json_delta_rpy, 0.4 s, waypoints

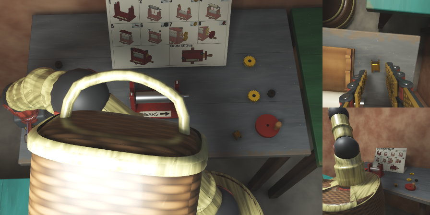R 454 415 83, -1 0 -100, 9 100 0, 36. Base. Camera -96 162 1414, 37 -10 -92, -25 -97 0

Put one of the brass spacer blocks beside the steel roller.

{"arm": {"position": {"x": -0.7, "y": -1.1, "z": -40.9}, "rotation": {"roll": -0.2, "pitch": 0.0, "yaw": 0.6}}}
